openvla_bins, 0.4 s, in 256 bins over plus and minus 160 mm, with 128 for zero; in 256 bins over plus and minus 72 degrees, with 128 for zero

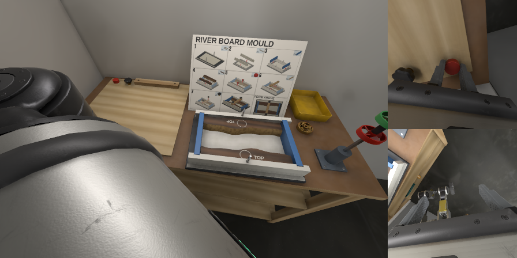R 433 173 151, 0 62 79, 70 56 -44, 110. L -490 6 582, 0 62 79, -61 62 -49, 30. Base. Head 45 52. Camera 487, 0 -62 -79

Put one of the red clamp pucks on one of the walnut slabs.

128 128 128 128 128 128 255 190 124 118 128 131 132 47 128 128 128 128 128
